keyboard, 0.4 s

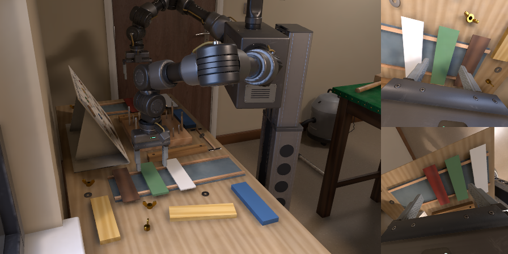R -247 514 1696, 0 100 0, 97 0 25, 110. L -111 585 979, 0 100 0, -94 0 -35, 74. Base. Camera 661, 1 42 91, 100 -2 0

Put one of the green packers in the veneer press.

L> d1 f6 s1
